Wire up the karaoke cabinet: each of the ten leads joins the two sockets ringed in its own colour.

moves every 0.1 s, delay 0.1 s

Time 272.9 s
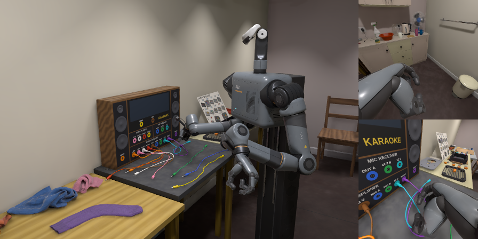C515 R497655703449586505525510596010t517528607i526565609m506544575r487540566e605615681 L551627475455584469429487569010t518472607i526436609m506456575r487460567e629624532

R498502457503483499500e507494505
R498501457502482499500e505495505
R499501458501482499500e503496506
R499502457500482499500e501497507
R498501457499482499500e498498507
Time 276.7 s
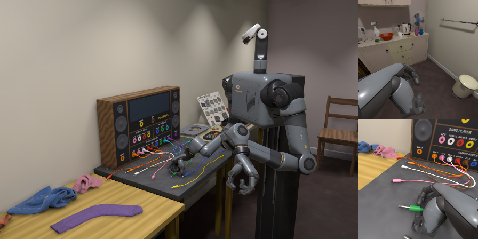C515 R492679623480589459422511562005t518531607i525561608m506544575r487540566e588619685 L551626475455584469429487569010t518472607i526436609m506456575r487460567e629624533

Rt500501501i500496501
Rt500500501i500501500
Rt500501500i500498499
Rt500504498i500495497m500500497r500500498
Rt500505498i499493497r500500497
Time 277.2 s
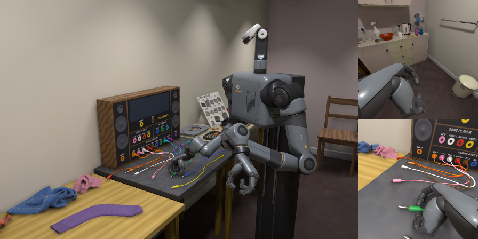C515 R492678623480589459422511562002t518532607i525558609m506544575r487540566e588619685 L551626475455584469429487569010t518472607i526436609m506456575r487460567e629624532

Rm500500497
Rm500500497r500500497
Rm500500497r500500497
Rt500505499m500500497
Rm500500497r500500497
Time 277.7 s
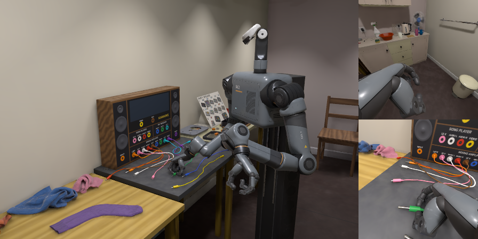C515 R492679623481589459422511561001t518533606i525556608m506544570r487540562e588619685 L551626475455584469429487569010t518472607i526436609m506456575r487460567e629624533

R500500501t501507498i500493497m500500497
R500496501t501510496i499490495m500500497r500501497
R500488501500501500500t501511496m500500497
R500477500500505500500t501508497i499493496e501500499
R501468500500509500500t502505499i500495498m500501498r500501499e503502494
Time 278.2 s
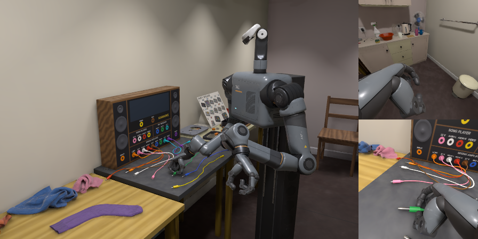C515 R492676623481589459422511562000t516534607i525556608m506544565r487541558e589619685 L551626475455584469429487569010t518472607i526436609m506456575r487460567e629624532

R501462502500513501500e505505487
R500460506500517501500t502507498i499493497r500501499e505507482
R501462513501518500500t502509496i499492496r500501499e504505483
R501466520501518500500t502510496i499491495e505503486
R501475529501518501500t503511495i499490494e507501490
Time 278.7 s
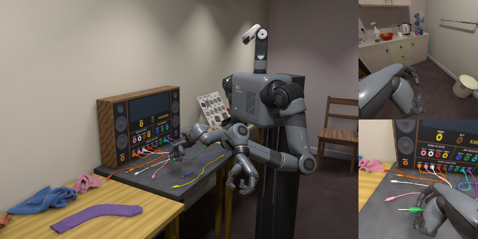C515 R492656627470589466441511580000t516533608i525555609m506545563r486542557e591621679 L551626475455584469429487569010t518472607i526436609m506456575r487460567e629624532

R502484536501518501500t503512495e509500494
R502492540501518500500i499489494e509499497
R502498541501518500500e508499497
R502502541501518501500e506498499
R502504541501518501500e503498504
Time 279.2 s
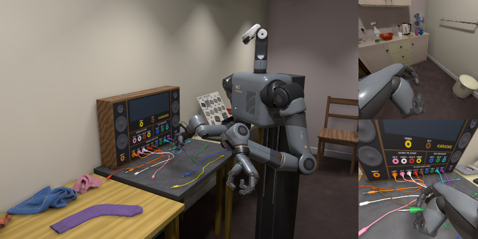C515 R492648647460589479471510595000t515534608i525555609m506545563r486543556e596621676 L551626475455584469429487569010t518472607i526436609m506456575r487460567e629624532

R502504541501518500500t503508496i499492495e498498508
R502504541501518500500t503505498i500495497e497499505
R501504541502518500500e498500499
R501504540502518500500e497502496
R502504540501519500500e495503495
